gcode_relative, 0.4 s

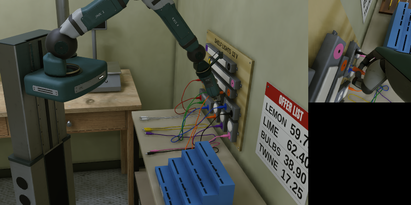R 562 410 269, 12 78 -61, 41 -60 -68, 0, tips 19 36 106, 19 56 107, 7 45 63. Base. Camera 879 -1002 854, -37 83 -41, 91 41 2

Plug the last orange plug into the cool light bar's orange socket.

G91 G1 X7.9 Y9.7 Z-4.2 A-0.7 B1.7 C-0.6 S0.0
